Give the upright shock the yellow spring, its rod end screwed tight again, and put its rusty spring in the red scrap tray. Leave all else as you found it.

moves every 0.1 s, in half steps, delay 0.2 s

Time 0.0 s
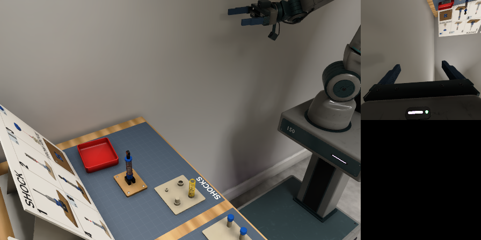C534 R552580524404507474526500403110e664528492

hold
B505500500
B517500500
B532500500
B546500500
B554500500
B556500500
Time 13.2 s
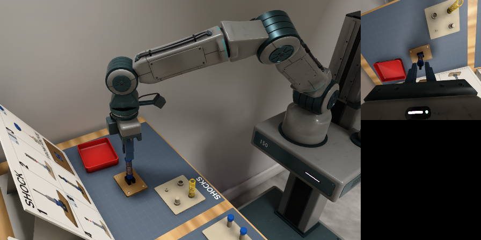C534 R473640407500600499541499409016e557561423

R501498499499492499500
R501498499499456499500
R501498499500418500500
R501498499500398500500
R501498499500394500500
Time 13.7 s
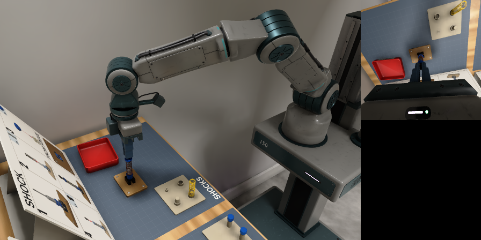C534 R473640407500600499552499415005e557560424

R500498500500394500500
R500500500499396499500
R500500500500396500500
R500500500500396500500
R500500500500394500500
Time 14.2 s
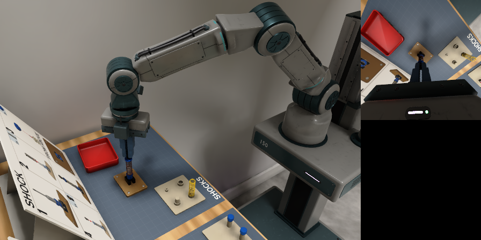C534 R473640407500600499600500495005e555558430

R500500500500394500500
R500500500501396499500
R500500500501396499500
R500500500500396500500
R500500500500396500500
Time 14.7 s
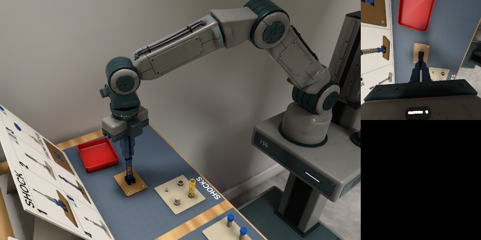C534 R473640407500600499560500580005e552557436

R500500500500396500500
R500500500500394500500
R500500500500394500500
R500500500500396500500
R500500500500396500500
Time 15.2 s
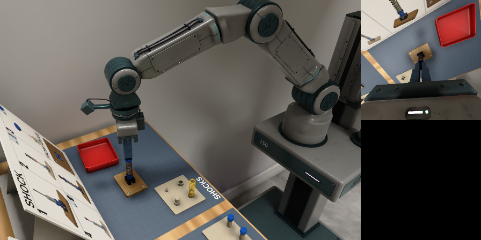C534 R473640407500600499466501594005e550556442

R500500500500396500500
R500500500500396500500
R500500500500396500500
R500502500500394500500
R500502500500394500500e484508530
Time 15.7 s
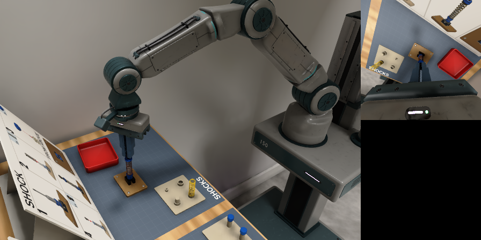C534 R474640407500600499403501525005e547557448

R500502500500396500500
R500502500500396500500
R500502500500396500500
R499502501500396500500
R499502501500394500500
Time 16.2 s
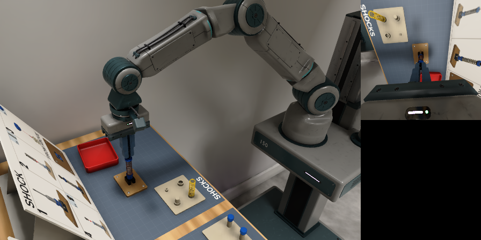C534 R474640407500600499426500433005e544559455

R499502501500394500500
R499502501500396500500
R499502501500404500516
R499502501500438500500
hold
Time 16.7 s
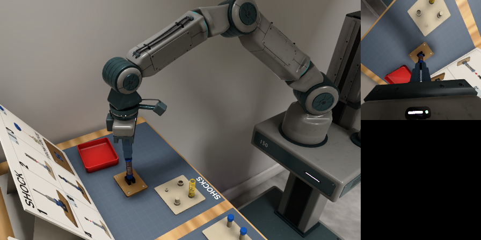C534 R474639407500600499515499401005e541561460

hold
R501500499
hold
hold
R500500500500544500500
R500500500500586500500
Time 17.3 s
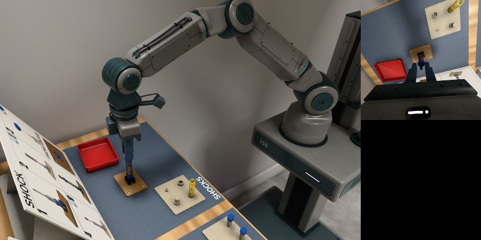C534 R473640407500600499541499409021e540562462

R501498499500604500500
R500498500500604500500
R500500500500604500500
R500500500500606500500
R500498500500606500500
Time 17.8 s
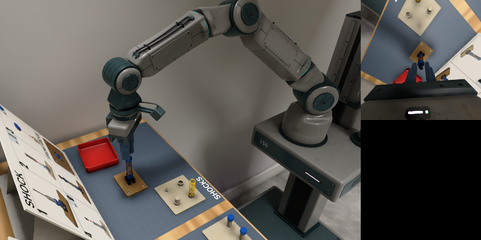C534 R474640407501600499472499404021e542560458

R500498500500604500500
R500500500500604500500
R500500500500604500500
R500498500500604500500
R500498500500604500500
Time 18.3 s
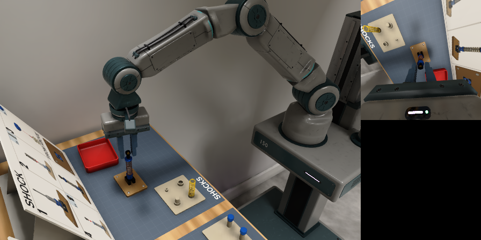C534 R473640407500600499404500470021e545558452

R501500499500606500500
R501500499500606500500
R500500500500604500500
R500500500500604500500
R500500500500604500500
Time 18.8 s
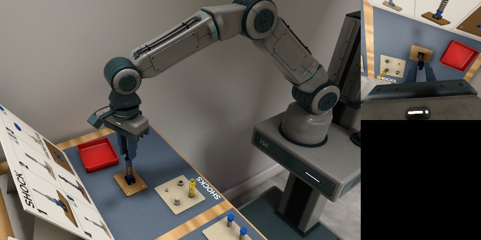C534 R473640407500600499423501563021e549556445

R500498500499604499500
R500500500499604499500
R501500501500606500500
R501500499500606500500
R501500499500604500500
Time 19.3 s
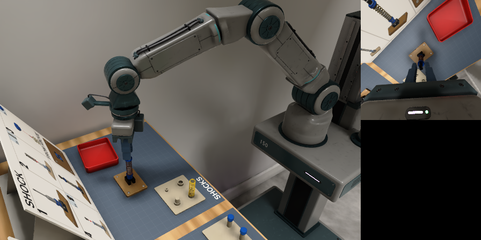C534 R473640407501600499509501600021e551557439

R500500500500604500500
R500500500500604500500
R501500501500604500500
R500500500500604500500
R501500499500604500500e506506483
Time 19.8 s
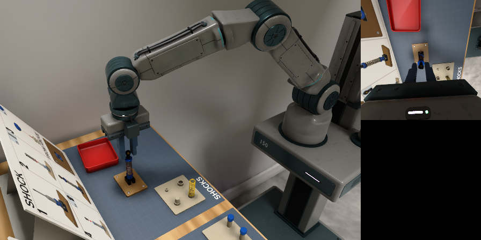C534 R473640407500600499588500548021e554557433

R500498500500606500500
R499500501500606500500
R501500499500604500500
R501500499500604500500
R500500500500598500500
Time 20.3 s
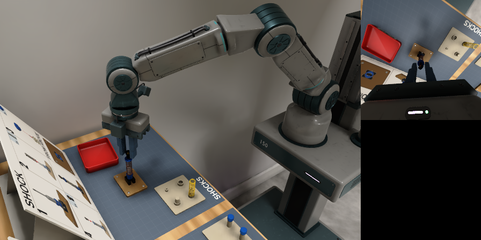C534 R473640407501600499588499453021e555559428

R500500500500562500500
hold
hold
R500500500500500500479
hold
